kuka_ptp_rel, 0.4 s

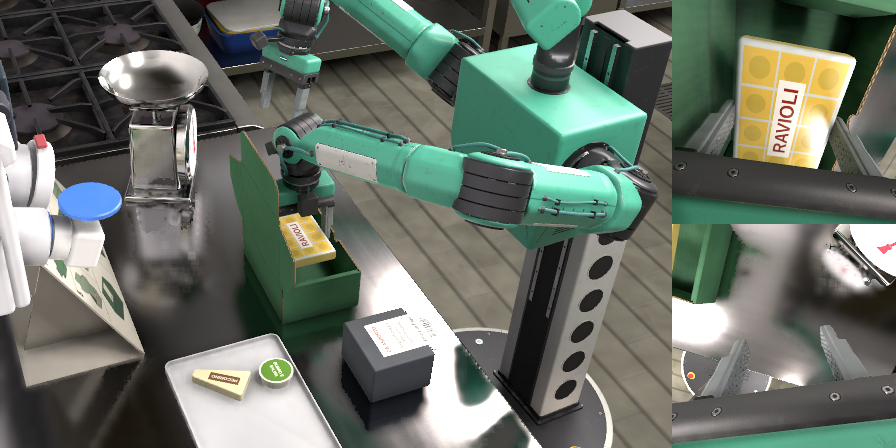R joints 130 59 -103 120 -71 87 -145, 492 -258 208, 24 9 -97, 42 -91 2, 70. L joints 117 15 -110 92 117 -78 -24, 566 -2 97, -1 1 -100, -100 6 1, 89. Torso joints 526. Base. Camera 1144 1171 1115, -39 -70 -60, -89 45 5

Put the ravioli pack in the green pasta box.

R: PTP_REL {A1 -0.02, A2 0.14, A3 -0.02, A4 0.10, A5 -0.05, A6 -0.03, A7 -0.03}
L: PTP_REL {A1 -4.33, A2 -0.77, A3 -3.00, A4 1.61, A5 -4.58, A6 5.16, A7 2.12}
L: GRIP(79.5)
